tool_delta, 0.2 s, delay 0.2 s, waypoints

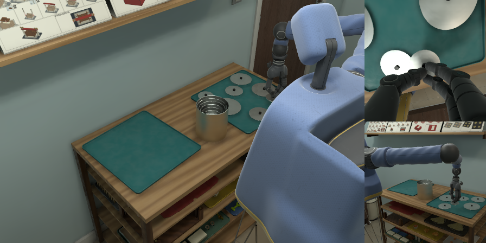R 497 1140 1659, 2 100 -8, 94 0 34, 0, tips 0 -8 175, 15 9 178, -15 5 176. Base. Camera 2081, 0 63 78, 100 1 0

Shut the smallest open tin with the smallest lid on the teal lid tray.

R478409448499499500500t500509496i500490496m500495498 B500500499
